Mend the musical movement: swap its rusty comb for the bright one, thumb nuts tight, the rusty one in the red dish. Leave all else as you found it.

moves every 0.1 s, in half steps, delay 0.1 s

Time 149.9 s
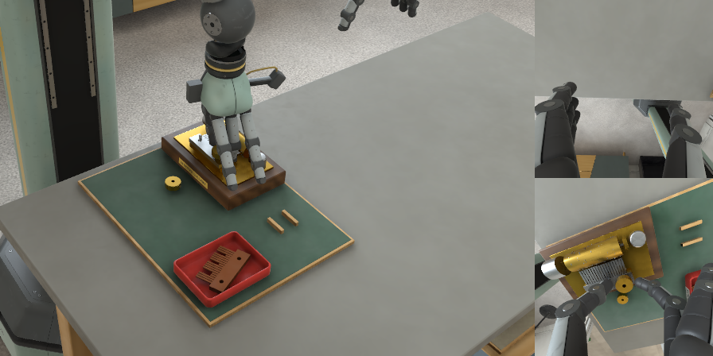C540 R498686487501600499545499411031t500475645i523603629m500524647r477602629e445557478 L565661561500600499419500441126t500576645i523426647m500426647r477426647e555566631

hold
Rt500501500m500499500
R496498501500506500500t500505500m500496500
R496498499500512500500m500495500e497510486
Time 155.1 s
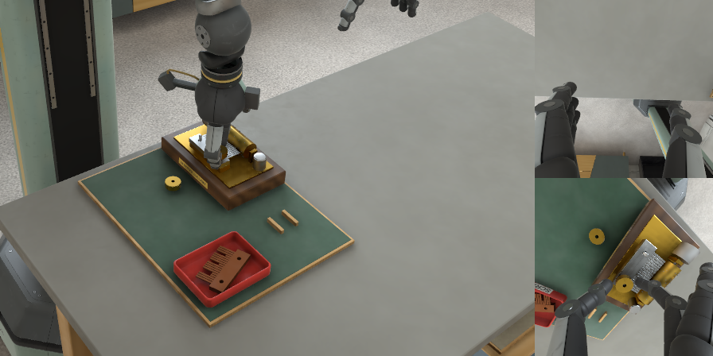C540 R498686487501599510508490599032t500474645i523602630m500524647r477599632e436573460 L565661561500600499419500441126t500576645i523426647m500426647r477426647e555566631

R498498500495390497500r500503497e533462547
R495498503492390494500e524470537
R497496503491388490500e512480524
R496498501493398489500e501496504
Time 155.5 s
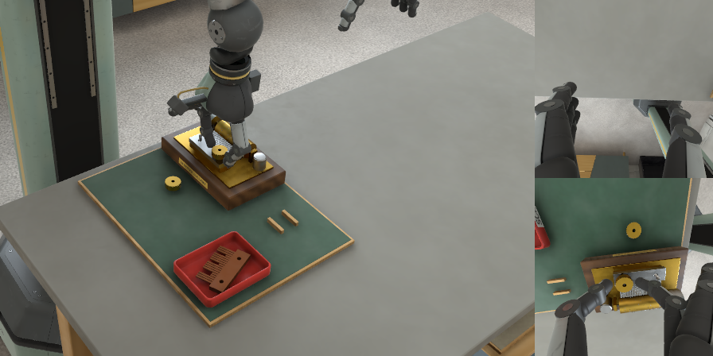C540 R498686487496600504431494572032t500474645i523602629m500524647r477599632e442566469 L565661561500600499419500441126t500576645i523426647m500426647r477426647e555566631

R496498499497436495500
R496498499500476498500
hold
hold
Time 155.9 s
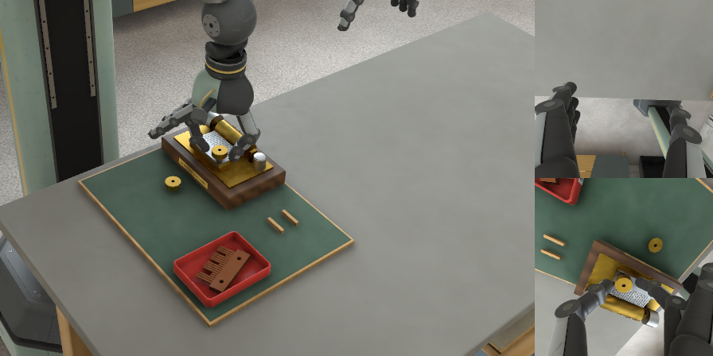C540 R498685487499600500405499530032t500474645i523602629m500524647r477599632e442565469 L565661561500600499419500441126t500576645i523426647m500426647r477426647e555566631

R499498502500508500500t500502500m500498500
R498498500500514500500t500505500m500495500
R498500499500518502500m500495500
R498500500501526504500t500505500m500495500
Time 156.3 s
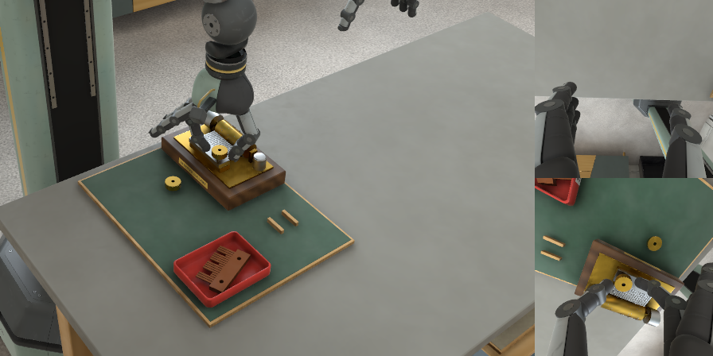C540 R498685487499600500406499535029t500476645i523602629m500523647r477599632e442565469 L565661561500600499419500441126t500576645i523426647m500426647r477426647e555566631

R498498500503560505500t500501500m500499500
R500498500506594507500t500504499i500499501m500494498r500503498
R498500499508608506500t500508497i500496504m500488496r500499500
R497502497507610504500t500510496i500494505m500484494r500496503
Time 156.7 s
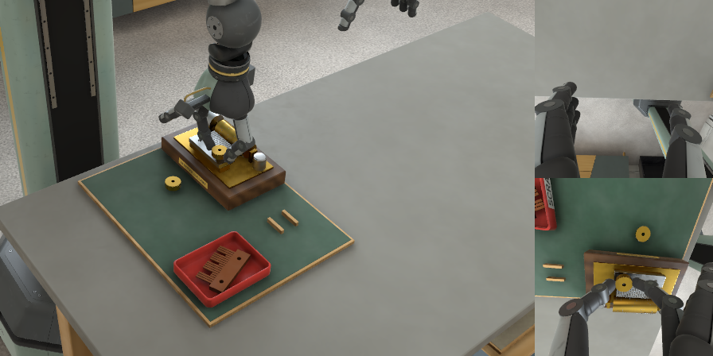C540 R498685487496600504430494571022t500479645i523602629m500519647r477599632e441570465 L565661561500600499419500441126t500576645i523426647m500426647r477426647e555566631

R496500499505612503500i500493505r500494505e472538464
R496500499502610501500i500494505r500494505
R496498501500610500500t500508498i500494505r500493505
R496498501498610500500i500493504r500494505e482528480
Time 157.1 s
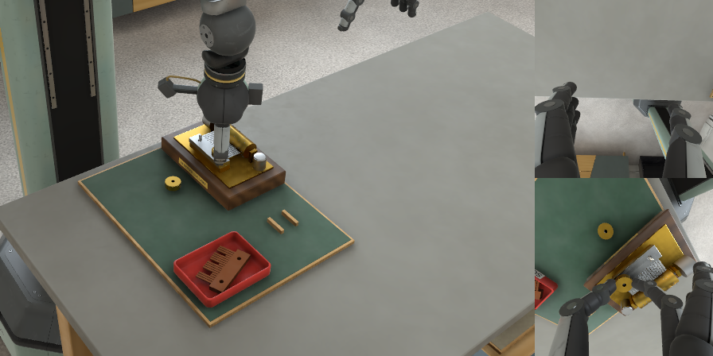C540 R498686487501599510506490599019t500481644i523595635m500518646r477595635e435578457 L565661561500600499419500441126t500576645i523426647m500426647r477426647e555566631

R496498501497612503500i500494504r500494504
R496498501497612503500i500496503r500494504
R498500500497612503500i500493504e503522497
R498498500499612502500i500495503
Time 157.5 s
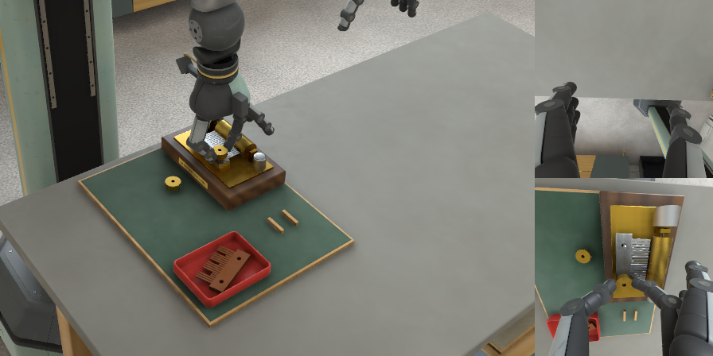C540 R498686487507600505578492562019t500481644i523589640m500518646r477588641e431585453 L565661561500600499419500441126t500576645i523426647m500426647r477426647e555566631

R498498500499610502500i500499501r500499500
R498498500500612502500i500498501m500486495e511520503
R498498500501612506500i500499500e520496513
R498498500502604508500i500500499r500497501e520494513
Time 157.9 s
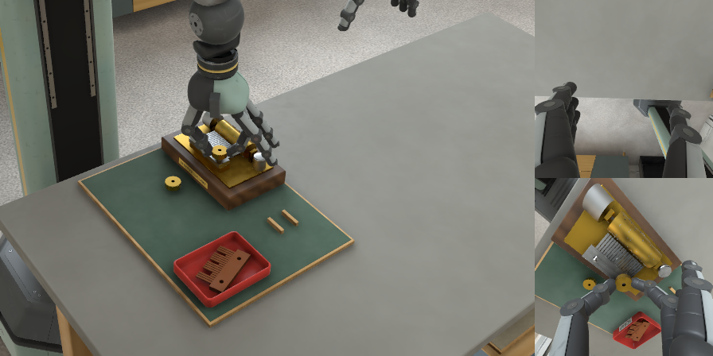C540 R498685487507600499599493484019t500481645i523586642m500517646r477584642e433589453 L565661561500600499419500441126t500576645i523426647m500426647r477426647e555566631

R498498500501566506500i500499500r500496502
R498498499500524502500i500497502r500495502
Ri500495503r500495502
hold
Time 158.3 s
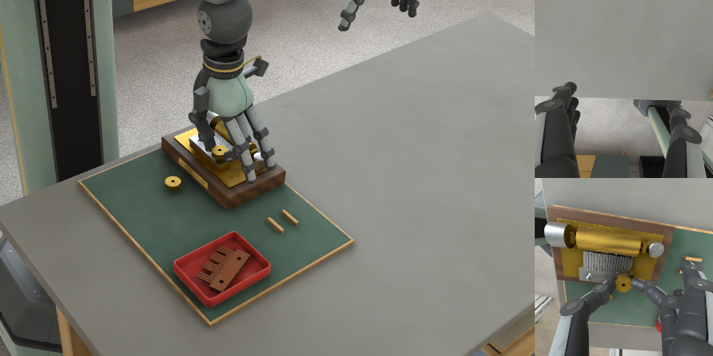C540 R498685487502600498579497438019t500480645i523583643m500517646r477581644e436589455 L565661561500600499419500441126t500576645i523426647m500426647r477426647e555566631

R498498500500498500500t500507498i500499500m500490497r500499501
R498498500500494500500t500502499i500502499m500497499r500501500
R496498499500488498500t500499500m500501500r500502499
R496500499500482498500
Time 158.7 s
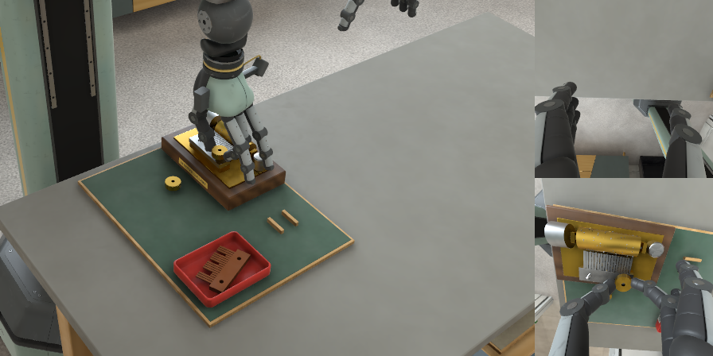C540 R498685487502600498580497440019t500480645i523580644m500517646r477579645e436588455 L565661561500600499419500441126t500576645i523426647m500426647r477426647e555566631

R496500501500472498500t500499500m500501500
R497498503499438494500t500499500m500501500e494484500
R496498501498402492500t500497500m500503500
R496498499499386494500t500496500m500504500e489476499
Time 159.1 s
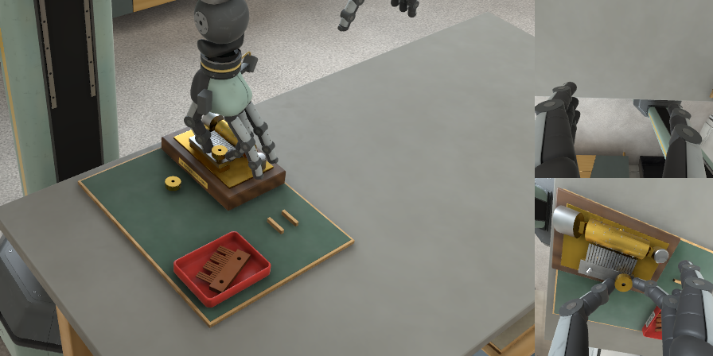C540 R498686487505600498593495464022t500479645i523582644m500519646r477580644e435587455 L565661561500600499419500441126t500576645i523426647m500426647r477426647e555566631

R498498500501384498500
R498498500501384498500i500504498r500504498e497474505
R498500499503382497500i500511493r500512493
R498500499503384497500i500512492m500501500r500514492
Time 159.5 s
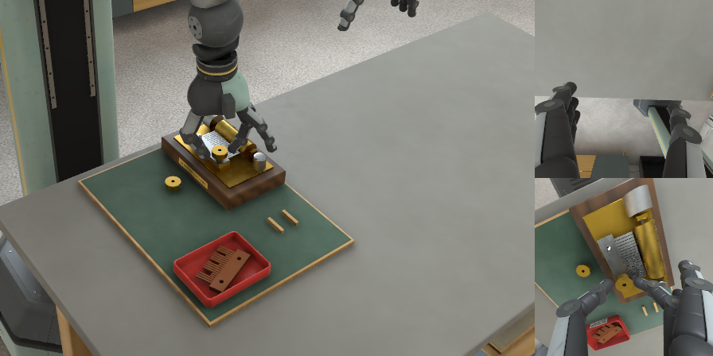C540 R498686487507600503588492547029t500475645i523583643m500522646r477581644e433581455 L565661561500600499419500441126t500576645i523426647m500426647r477426647e555566631

R498500500503382497500i500511493r500513491e512474515
R498498500503382497500i500511492m500501500r500511492
R500496500502384500500i500508493r500509493
R500496502498382499500i500506495r500506496e536466543
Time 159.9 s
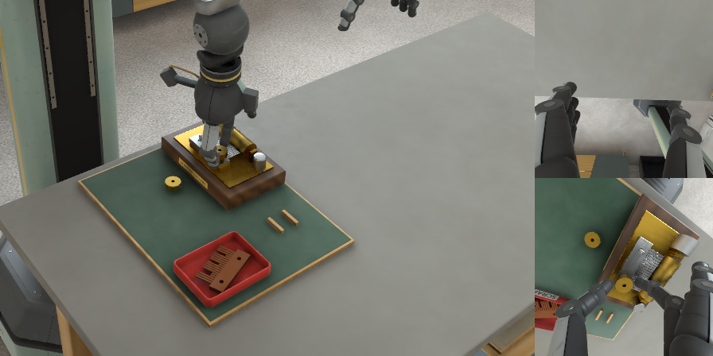C540 R498686487502599510520490598031t500475645i523596635m500523646r477596634e435576458 L565661561500600499419500441126t500576645i523426647m500426647r477426647e555566631

R499498502495382497500r500504497
R497498503495384495500
R496496501492384494500
R496498501494384491500e512476524
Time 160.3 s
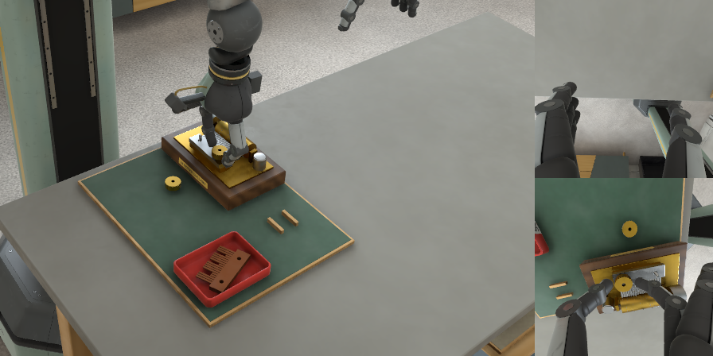C540 R498686487496600505437493577031t500475645i523603629m500524646r477603629e441568467 L565661561500600499419500441126t500576645i523426647m500426647r477426647e555566631

R496498501498384490500e501490506
R498498499499384494500e499494502
R498498499499382496500
R499498502500382498500
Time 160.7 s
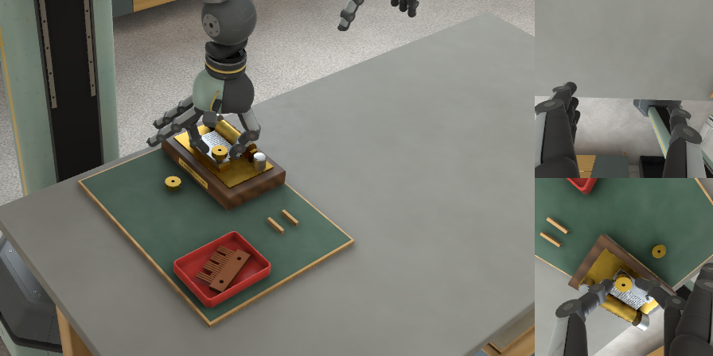C540 R498685487499600500400499501031t500475645i523602629m500524646r477603629e442564470 L565661561500600499419500441126t500576645i523426647m500426647r477426647e555566631

R499498502502382500500
R498498500500382500500e509488518
R498498499500384500500e503500503
R496500501502386500500
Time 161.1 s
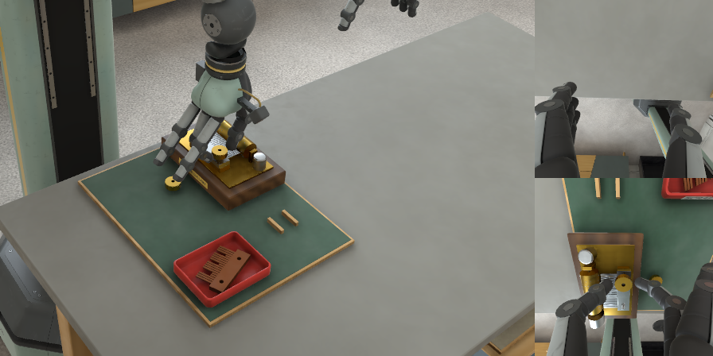C540 R498685487500600499436499423031t500475645i523602629m500524646r477603629e444560474 L565661561500600499419500441126t500576645i523426647m500426647r477426647e555566631

R496500501502386500500e502500501
R496498501500386500500
R498498500500390498500
R498498500500426498500
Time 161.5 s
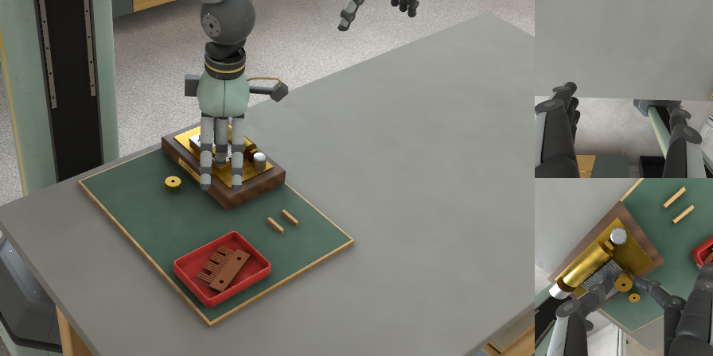C540 R498686487500600499516499401031t500475645i523602629m500524646r477603629e444559476 L565661561500600499419500441126t500576645i523426647m500426647r477426647e555566631

R498498500500472500500
hold
hold
R496498501500506500500t500502499m500499500e498508490
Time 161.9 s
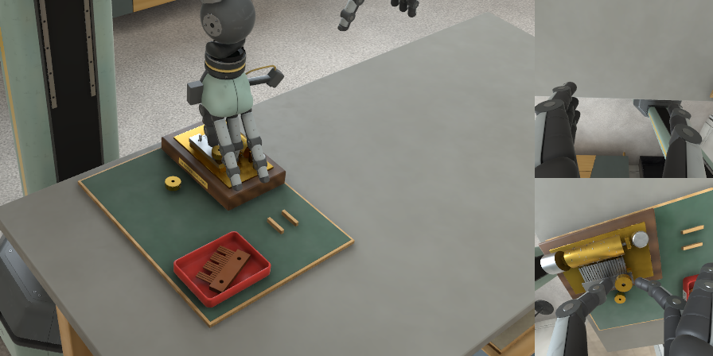C540 R498686487500600499548499412031t500475645i523602629m500524646r477603629e445557478 L565661561500600499419500441126t500576645i523426647m500426647r477426647e555566631

R497498503500512500500t500506499m500496500e496514483
R499498502500518500500t500506500e495520479
R498500500500528500500m500496500
R498500500500562500500t500504500m500496500e492528469
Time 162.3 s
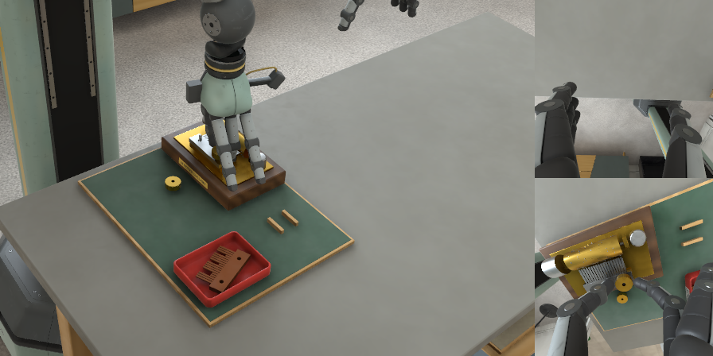C540 R498685487500600499540499408025t500478645i523602629m500521646r477603629e444559475 L565661561500600499419500441126t500576645i523426647m500426647r477426647e555566631

R496498501500594500500t500501500m500499500e487542456
R496498499500610500500t500504498i500499501m500494498r500498501
R498500499498606500500t500507497i500496504m500488496r500495504
R500500500498566500500t500509497i500492506m500486495r500492506
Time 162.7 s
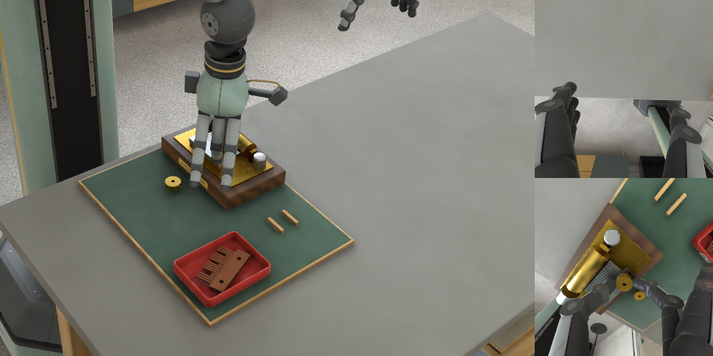C540 R498685487500600500480500402022t500480645i523602630m500520647r477602629e441566467 L565661561500600499419500441126t500576645i523426647m500426647r477426647e555566631

R498498500500522500500t500509497i500492506m500488496r500493505
Rt500510497i500494505m500488496r500496503
Ri500493504r500498501
R496498501500502500500t500512496i500493504m500484494
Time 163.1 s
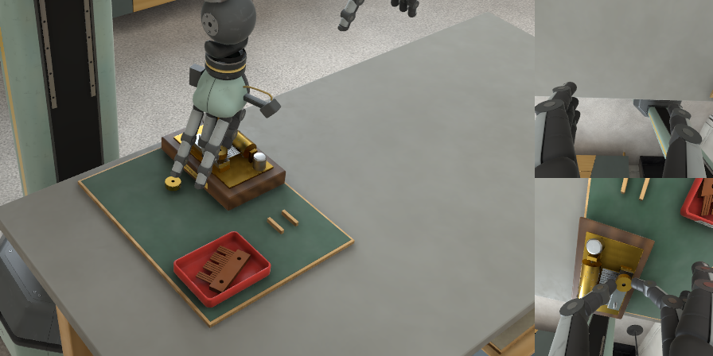C540 R498685487500600499452499412018t500481644i523594636m500517646r477589640e441569466 L565661561500600499419500441126t500576645i523426647m500426647r477426647e555566631

R496498501500516500500t500519492i500495504m500474487r500502498
R498498500500532500500t500522490i500493504m500469484r500503498
R498498500500548500500t500522490i500493504m500468484
R496498501500562500500i500496502
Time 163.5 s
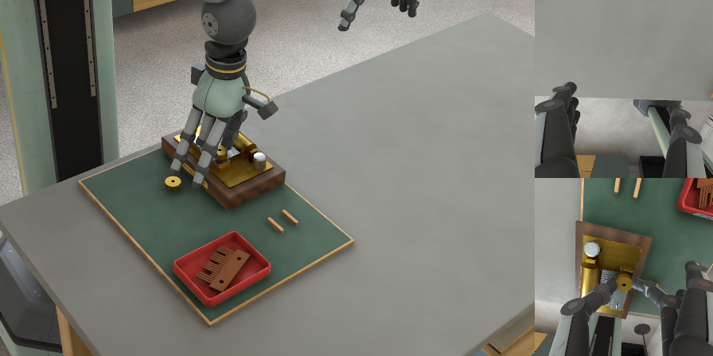C540 R498686487500600500441499419017t500482644i523588640m500517646r477586642e440570465 L565661561500600499419500441126t500576645i523426647m500426647r477426647e555566631

R496498501498568500500i500496502r500503498
R496498501498566500500i500496502
R496500501500556500500
R496500501500546498500
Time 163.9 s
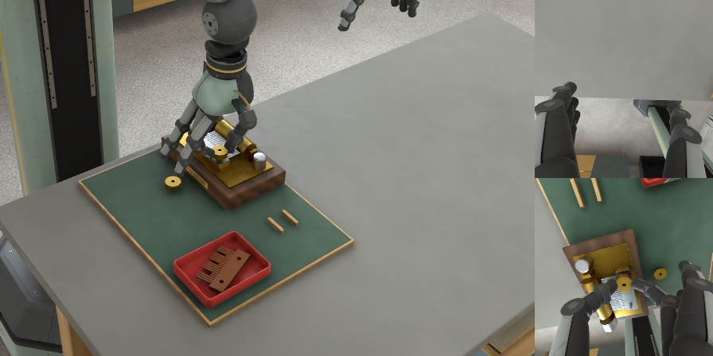C540 R498686487499600499411499455017t500482644i523581644m500517646r477586642e440574462 L565661561500600499419500441126t500576645i523426647m500426647r477426647e555566631

R496498501500538498500
R496500501500538500500
R496500501500538500500
R496498501500536500500
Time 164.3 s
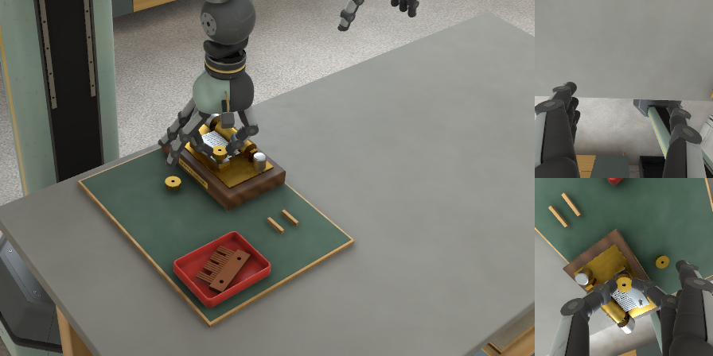C540 R498686487500600500401500486017t500482644i523579645m500517646r477586642e439577460 L565661561500600499419500441126t500576645i523426647m500426647r477426647e555566631

R496500501500536500500e502506500
R496500501500538500500
R496498501500538500500
R496500501500538502500
